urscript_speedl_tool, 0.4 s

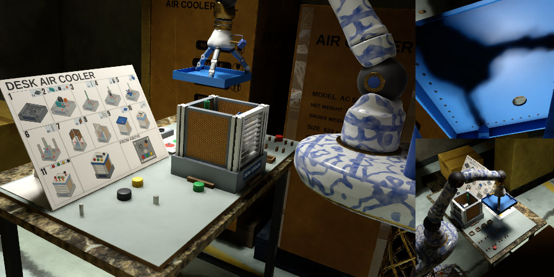R 46 192 1233, -3 100 0, -97 -3 -25, 142, tips 0 -102 130, 85 49 139, -88 48 137. Base. Camera 437, 2 32 95, 100 -6 0

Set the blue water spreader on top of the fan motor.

speedl(in_tool([0.241, 0.034, -0.014, 0.00, 0.00, 0.00]), a=5)
rq_move(0)
set_thumb([0.000, -0.003, -0.002])
set_index([-0.007, -0.005, 0.007])
set_middle([0.001, 0.003, 0.002])
set_base([0.000, 0.000, 0.000])
